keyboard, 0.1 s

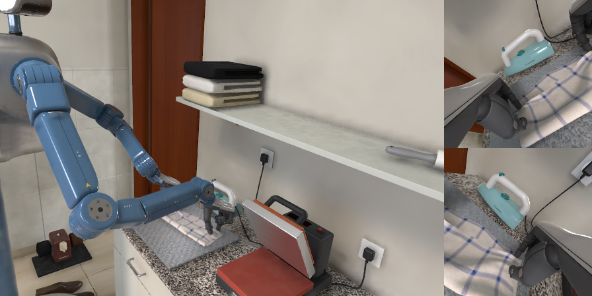R 28 818 1255, 0 100 0, 68 0 73, 12, tips 21 42 176, 22 90 178, 9 62 105, -14 57 94, -30 56 84. L -197 817 1421, 0 100 0, -68 0 -73, 12, tips 22 -43 176, 22 -90 178, 9 -62 102, -14 -57 94, -31 -55 84. Camera 862, 2 33 94, 100 -7 0

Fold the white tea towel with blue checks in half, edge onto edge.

R> a1 r6 s1 x1 index 0 -2 0 L> a1 r6 s1 middle 0 0 1
